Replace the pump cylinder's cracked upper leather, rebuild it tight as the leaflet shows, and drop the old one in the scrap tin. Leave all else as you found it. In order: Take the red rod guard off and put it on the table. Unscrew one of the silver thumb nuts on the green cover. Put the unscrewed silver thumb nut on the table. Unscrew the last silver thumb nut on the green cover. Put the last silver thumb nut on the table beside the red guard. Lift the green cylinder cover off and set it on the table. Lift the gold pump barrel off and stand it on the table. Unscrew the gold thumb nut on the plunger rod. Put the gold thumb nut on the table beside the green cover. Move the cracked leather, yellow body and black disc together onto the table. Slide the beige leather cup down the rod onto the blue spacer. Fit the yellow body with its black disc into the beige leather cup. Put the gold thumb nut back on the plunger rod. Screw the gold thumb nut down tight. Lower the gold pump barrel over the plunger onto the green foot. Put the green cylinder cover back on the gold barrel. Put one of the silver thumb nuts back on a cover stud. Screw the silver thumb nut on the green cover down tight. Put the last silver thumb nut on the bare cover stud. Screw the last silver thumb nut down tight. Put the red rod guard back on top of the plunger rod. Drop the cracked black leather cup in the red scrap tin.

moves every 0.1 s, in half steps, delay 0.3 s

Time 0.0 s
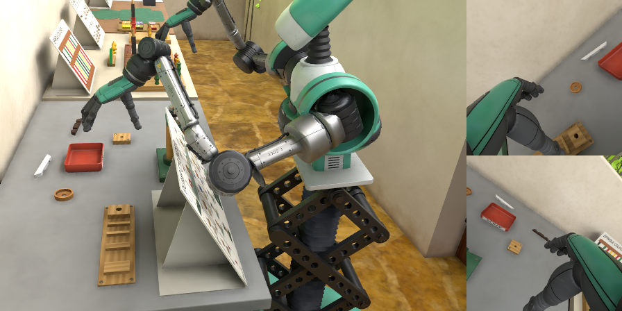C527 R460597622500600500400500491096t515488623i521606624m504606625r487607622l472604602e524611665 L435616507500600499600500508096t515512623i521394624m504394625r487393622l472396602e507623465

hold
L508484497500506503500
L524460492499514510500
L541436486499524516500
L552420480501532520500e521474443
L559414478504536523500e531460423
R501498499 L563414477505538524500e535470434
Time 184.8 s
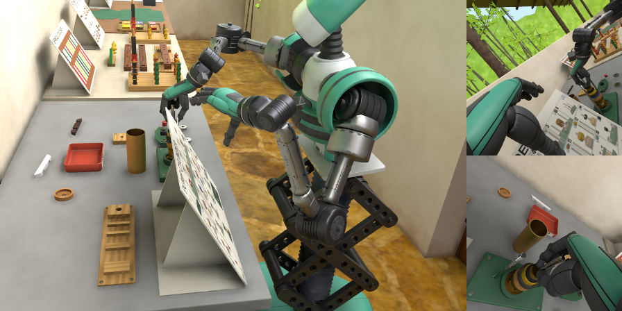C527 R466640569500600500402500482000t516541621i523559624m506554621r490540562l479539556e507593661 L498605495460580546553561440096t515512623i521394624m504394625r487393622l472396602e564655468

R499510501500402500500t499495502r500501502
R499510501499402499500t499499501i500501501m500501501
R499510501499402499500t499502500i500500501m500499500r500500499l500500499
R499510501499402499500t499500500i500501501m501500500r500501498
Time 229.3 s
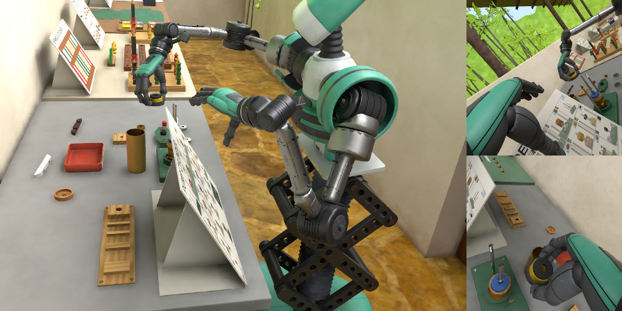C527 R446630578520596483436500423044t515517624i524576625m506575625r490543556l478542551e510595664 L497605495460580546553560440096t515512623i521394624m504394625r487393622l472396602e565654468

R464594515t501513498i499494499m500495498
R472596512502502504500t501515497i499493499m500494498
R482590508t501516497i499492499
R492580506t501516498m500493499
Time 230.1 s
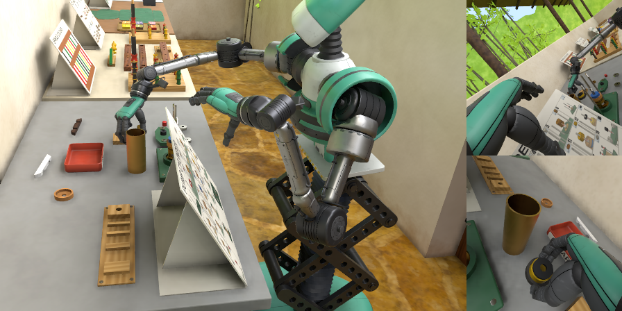C527 R432669584518597484436499423044t515517624i524577625m506575625r490543556l478542551e506609658 L497605495460580545553560440096t515512623i521394624m504394625r487393622l472396602e565654467

R500516500t501508499i499495500m500496499
Rt501507499m500497499l500499501
Rr499499501
Rt501509499i499496499
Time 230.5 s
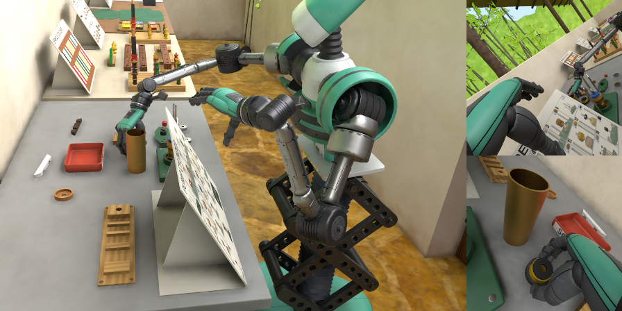C527 R431676584518597483436499423044t515516625i524576625m507575625r490543556l478542551e505611657 L497605495460580546553560440096t515512623i521394624m504394625r487393622l472396602e565654467

Rt501511499i499495499m500497500
Rt500505499i499498499m500498500
Rt499500500i500500501m500500501r501501499
Rt500499500i500501500m500501500
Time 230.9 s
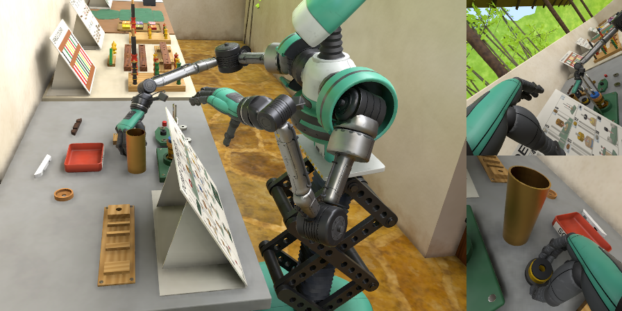C527 R431676584518597483436498423045t516516625i524576626m507575624r490542557l478541552e505611657 L497605495460580546553560440096t515512623i521394624m504394625r487393622l472396602e565654467

Rt500499500i500502500m500502500
Rt500498500i500503500m500503500
Rt500497500i500503500m500504500
Rt500492500i500508500m500510501r500498503l501499502
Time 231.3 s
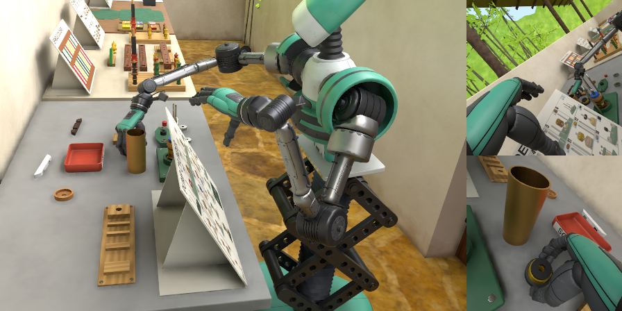C527 R431676584517597483436498423047t515514625i524577626m507575624r490543556l478541552e505611657 L497605495460580546553560440096t515512623i521394624m504394625r487393622l472396602e565654467

Rt499491500i500506500m499512502r499499503l501499504
Rt499492500m499512502r499498506l500499503
Rt499498499m499510501l501498503
Rt500502500m499508501r500500503l501498503
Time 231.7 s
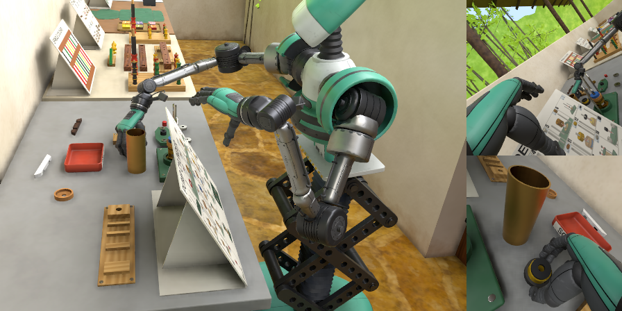C527 R431676584518597484436499423057t516510625i524583626m507580624r491542558l478540553e505611657 L497605495460580546553560440096t515512623i521394624m504394625r487393622l472396602e565654467

Rt500503500r500500502
R501488499r500500502
R501464499m500504501r500500502l500501501
R500434500m501498500r500500502
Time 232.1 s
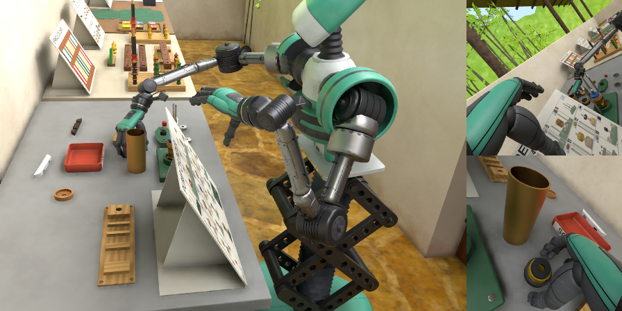C527 R431676584517597483436498423065t515506624i524585626m506587625r490541563l479538557e506611657 L497605495460580546553560440096t515512623i521394624m504394625r487393622l472396602e565654467

R501414501m501495500l500501501
R501404501r500499501l500500501
R501396499m500497500e500458506
R501392499e502456504
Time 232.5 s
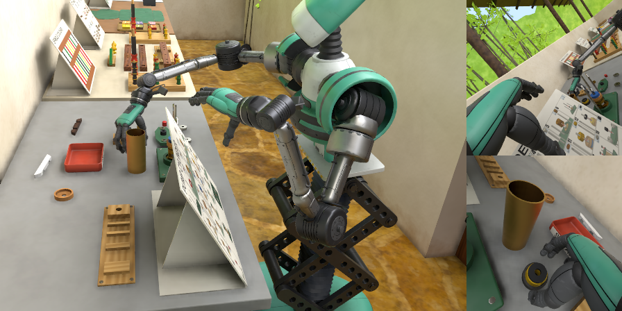C527 R431666584518597483436499423065t515508624i524585626m506590626r490541565l479539559e506606659 L497605495460580546553560440096t515512623i521394624m504394625r487393622l472396602e565654467

R500392500e500460500
R501394501e496464496
R500394500e496464493
R501402499e495468490
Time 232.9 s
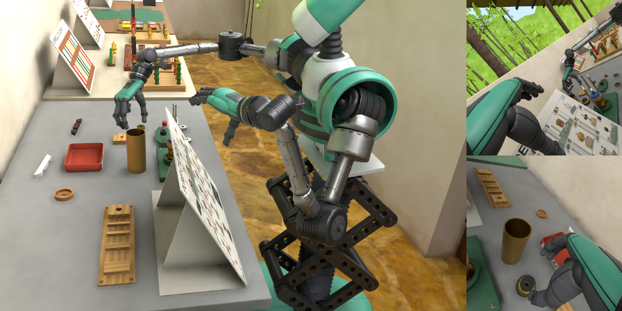C527 R432644584517597484436499423063t515508624i524585626m506586626r490540566l479539559e506598660 L497605495460580546553560440096t515512623i521394624m504394625r487393622l472396602e565654467

R501416499e493470488
R500436500e493478488
R500454500e495484490
R500470500
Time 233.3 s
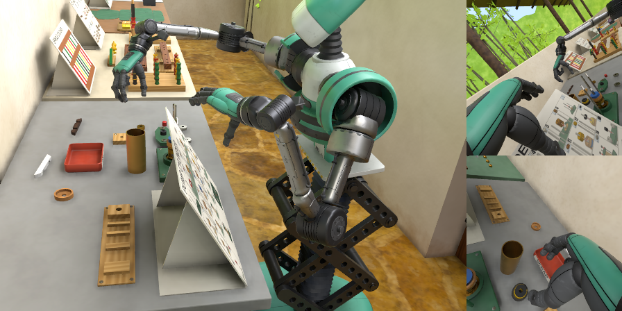C527 R431622584518597484436499424063t515508624i524585626m506586626r490540566l479539559e505590658 L497604495460580546553560440096t515512623i521394624m504394625r487393622l472396602e565654467

R501488501
hold
hold
hold
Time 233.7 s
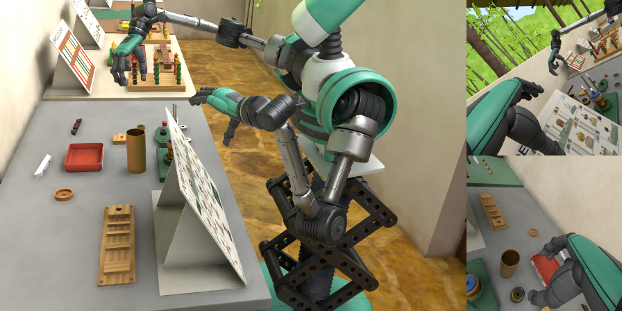C527 R431613584518597484435499424063t515508624i524585626m506586626r490540566l479539559e505588657 L497605495460580546553560440096t515512623i521394624m504394625r487393622l472396602e565654467

B502500503
B508500512
R499500499 B517500524
B524499535
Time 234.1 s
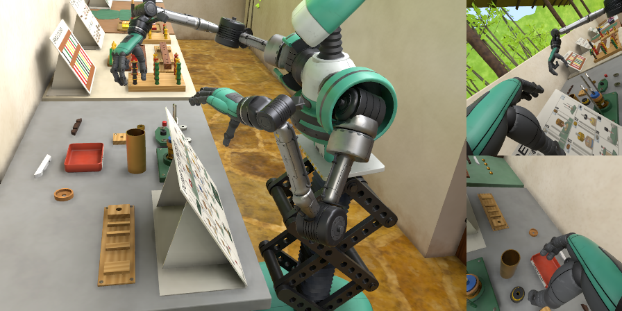C527 R431613584518597484436499423063t515508624i524585626m506586626r490540566l479539559e504588657 L497605495460580545553560440096t515512623i521394624m504394625r487393622l472396602e565654467

B530500543
B533500547
B533500548
B530500545
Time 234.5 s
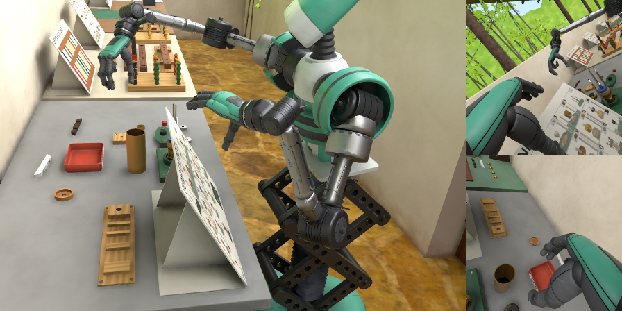C527 R420613567519597485444499417063t515508624i524585626m506586626r490540566l479539559e486588646 L495605484456580541559560446096t515512623i521394624m504394625r487393622l472396602e565654463

B526500537
B519500527
B510500515
hold
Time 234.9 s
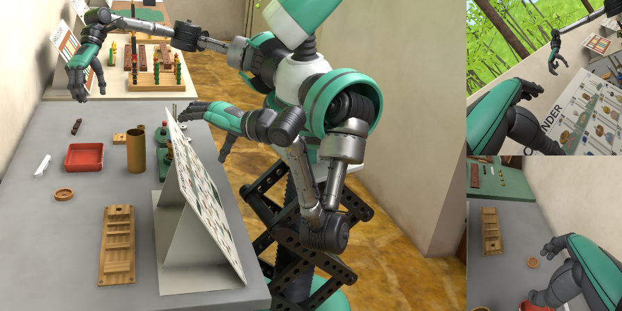C527 R409613541521597488455499411063t515508624i524585626m506586626r490540566l479539559e464588629 L493605470451580535565560454096t515512623i521394624m504394625r487393622l472396602e566654458

hold
hold
hold
hold
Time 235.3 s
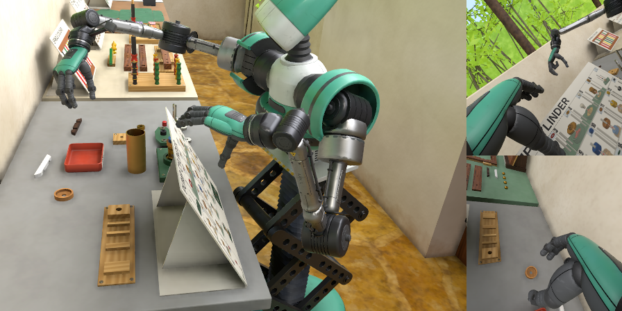C527 R407613536521597489457499410063t515508624i524585626m506586626r490540566l479539559e460588625 L494604467450580534566560456096t515512623i521394624m504394625r487393622l472396602e566654457

hold
hold
hold
Ri500501500m500498499
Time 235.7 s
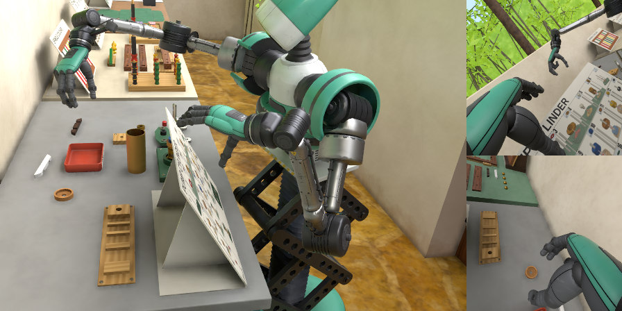C527 R407613536522597489457499410063t515508624i524585626m506586626r490540566l479539559e460588625 L493605467450580534566560456096t515512623i521394624m504394625r487393622l472396602e566654457

Rt500495501i498507501m499485494
Rt500488501i495514500m498467478
Rt500483499i494517498m499464461
Rt500486497i494512497m501476459
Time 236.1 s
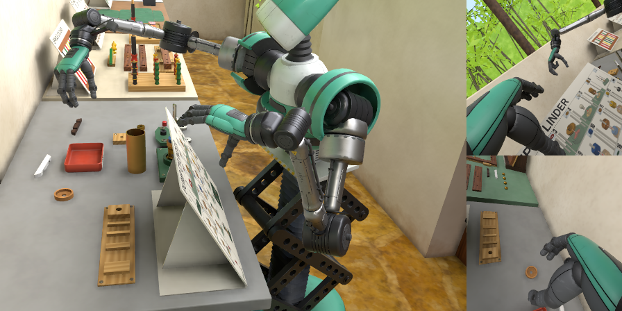C527 R407613537521597489457499410063t515507625i523588626m506581624r490540566l479539559e460588626 L494605467450580534566560456096t515512623i521394624m504394625r487393622l472396602e566654457

Rt500492498m501491473
hold
Rm501499496
Ri499499500
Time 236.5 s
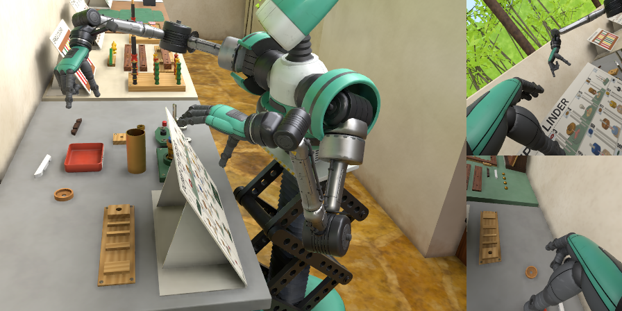C527 R407613537521597489457499410070t515489623i516605624m506544578r490540566l479539559e460588626 L494605467450580534566560456096t515512623i521394624m504394625r487393622l472396602e566654457

R497514494500506500500t500506501i499494501m500500499
R491536486500514500500t500511501i500489501
R485558478500522497500t500512501i500490500
R481576471500530497500t500511500i500493499
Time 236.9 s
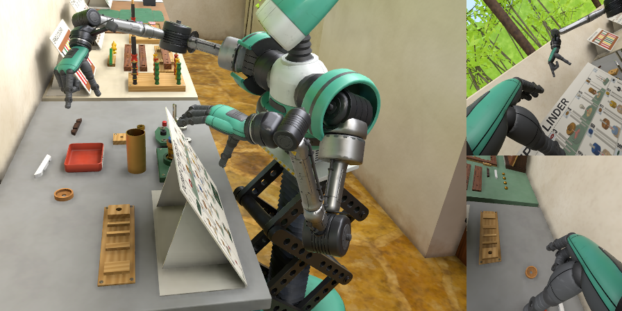C527 R407614536521597488456499410068t515489623i515601625m506543575r490540566l479539559e460588626 L494605467450580534566560456096t515512623i521394624m504394625r487393622l472396602e566654457

R479588467499534499500t500505500i500498499
R478590465499534499500i500498500e494518486
R478590465500534500500t501512500i501487500m500500498r500500498l500501499e494514480
R478588465500534500500t500501500i500498500m501500500r500501500l501500500e492518473
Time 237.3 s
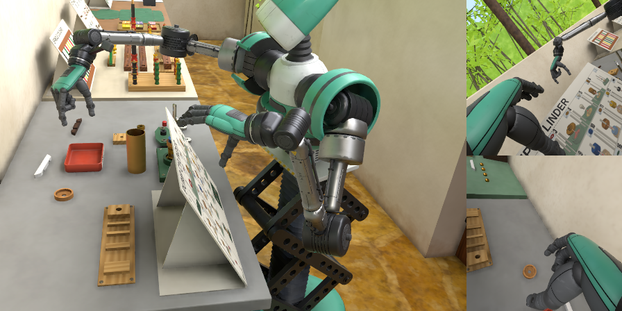C527 R403630530520597484439500421048t515503624i515590625m506543574r490540566l479539559e459593624 L494605467450580534566560456096t515512623i521394624m504394625r487393622l472396602e566654457

R479588467499534499500t500499500i500502500r500500501e493520472
R479588470499532499500m500500501r500500501l500500501e492522465
R482578472500528500500t500499500e493520463
R484568476499524501500
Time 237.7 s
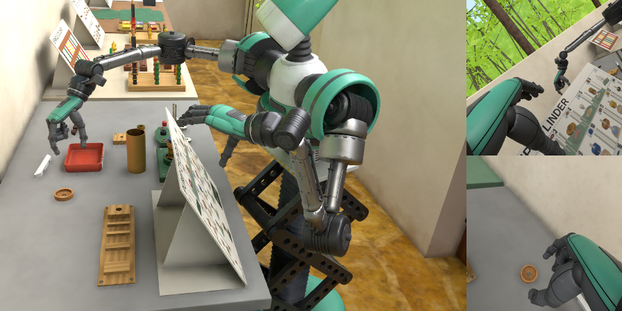C527 R398649522517596479421501439043t515507624i515586625m507543574r490540566l479539559e457597618 L494605467450580534566560456096t515512623i521394624m504394625r487393622l472396602e566654457

R488552483499518501500
R493538490500512500500
R497520494500508500500
R499508499
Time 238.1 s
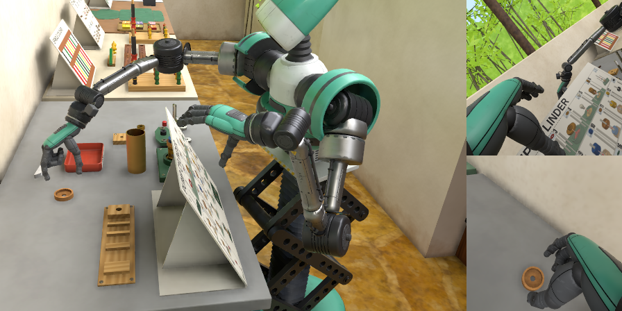C527 R395664517514596476412501453045t515505624i515588625m506543574r490540566l478539560e456601611 L494605467450580534566560456096t515512623i521394624m504394625r487393622l472396602e566654457

hold
hold
hold
hold
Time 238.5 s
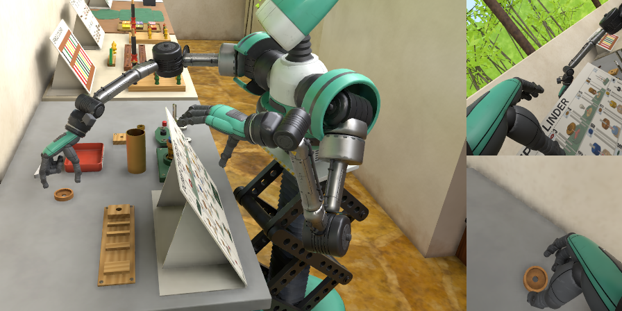C527 R394667516513596475410501456045t515505624i515588625m506543574r490540566l478539560e456603610 L494605467450580534566560456096t515512623i521394624m504394625r487393622l472396602e566654457

hold
R500498500
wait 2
R500502500
R501522501
R502542504
R502544504
R500534503
R500518500
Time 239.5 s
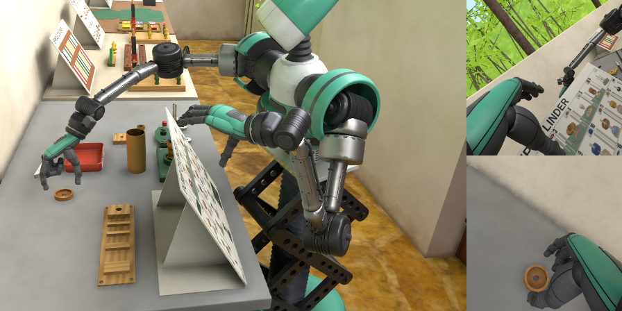C527 R394671517513596475410501456045t515505624i515588625m506543574r490540566l478539560e456605609 L494605467450580534566560456096t515512623i521394624m504394625r487393622l472396602e566654457

hold
hold
hold
Rt500505500i500495500
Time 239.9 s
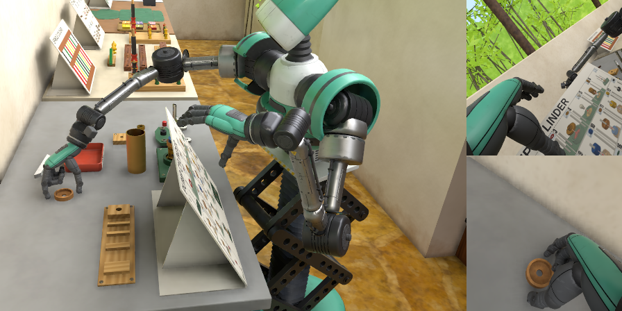C527 R394676517513596475410501456045t515505624i515588625m506543574r490540566l478539560e456607608 L494605467450580534566560456096t515512623i521394624m504394625r487393622l472396602e566654457

Rt500511500i500489500
Rt500502500i500497500
Rt500512499i501489499m500500499r500500499l501500499
Rt502528494i503473494m500500497r500500497l501500497
Rt504544486i505458486
Rt504541486i505460485m500500497r500500497l501500497
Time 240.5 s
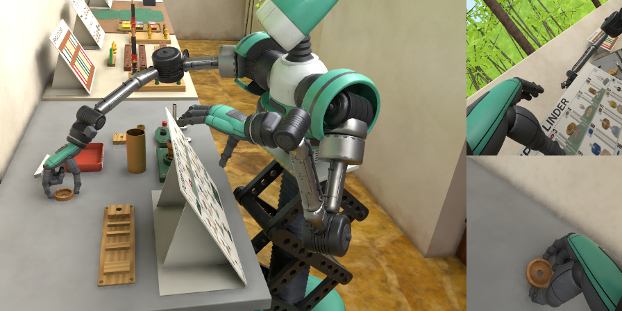C527 R394676517513596475410500456035t515512625i515581626m506543574r490540566l478539560e456607608 L494605467450580534566560456096t515512623i521394624m504394625r487393622l472396602e566654457

Rt503534490i505465489m500500497r500500497l501500497
Rt501526493i504473493m500500497r500500497
Rt500518497i501481497m500500497r500500497l500500498
R501486501t502512498i498487498m500500497r500500497l500500498
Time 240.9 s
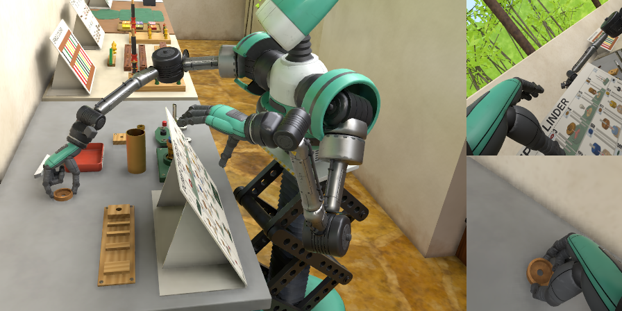C527 R394676517513596475410501456026t516519624i514576625m506544571r490540563l479539556e456607608 L494605467450580534566560456096t515512623i521394624m504394625r487393622l472396602e566654457

R501466501t502509499i501490499m500500497l500500498e499478507
R507442507499496501500t502507499i501493499m500500497r500501498l500501498
R520424519500490500500t501505499i501495499m500501498l500501499
R534414531500484500500t500504500i500496500m500501500r500502500l500501500
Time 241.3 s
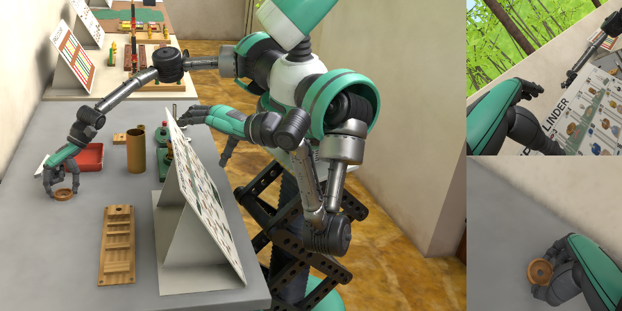C527 R394674517513596475410501456028t515517624i515576625m506544567r490540559l479539553e456605609 L494605467450580534566560456096t515512623i521394624m504394625r487393622l472396602e566654457

R541410541500478500500i500496500m500500502r499501501l500501502
R545410545503476500500t500508499i500492499l500500502e519468567
R550414547501474499500t500512498i501489498m500500501r500501500l500501500e520468560
R553418549501472499500t500510499i501490499m500501498r500501498
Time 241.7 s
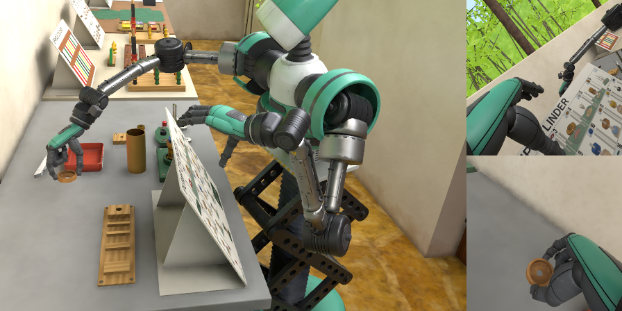C527 R399658522514596476414499449029t515516624i515577625m506544565r490541558l479540552e458598621 L494605467450580534566560456096t515512623i521394624m504394625r487393622l472396602e566654457

R553418552500472500500t500508499i501492499l500501498
R555420552500472500500t501506499i501494499
R557420553501472499500t501505499i501495499m500499500r500500501l501499500
R556422555501470499500t500504500i500496500m500499502l501499502
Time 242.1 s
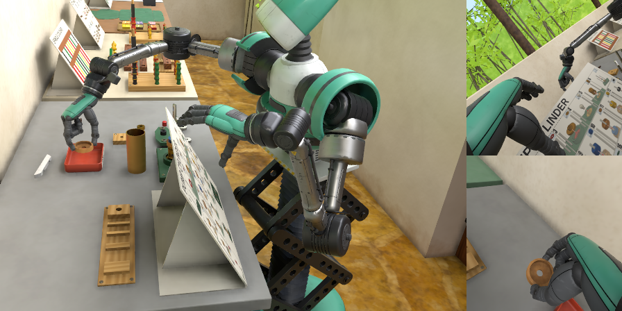C527 R410640532517596480425499434029t515517624i515577625m506545565r490542558l478541553e463593635 L494605467450580534566560456096t515512623i521394624m504394625r487393622l472396602e566654457

R556426555501470499500t500508499i500493499
R555434552501472499500t501513498i501488498m500500501
R550446547501474499500t501514498i502486498m500501499r500500499l500501499
R539464537501478499500t501512498i502488498m500501498r500501498l500501498
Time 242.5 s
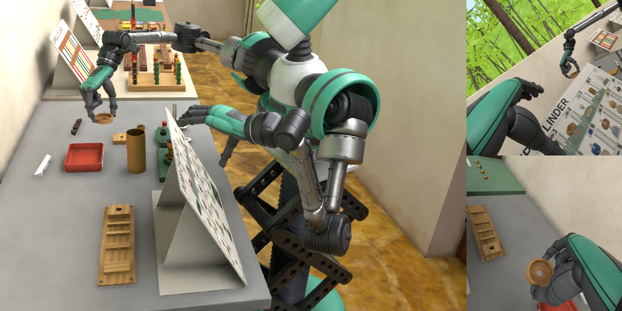C527 R422623544520597484440499420029t515516624i515577625m506544565r490542558l479541553e469591645 L494605467450580534566560456096t515512623i521394624m504394625r487393622l472396602e566654457

R529484527501484499500t501510499i501490499m500501498
R518496516500490497500t500509499i500492499m500500498
Rt500508499r500500499
Rt500507499i500492499
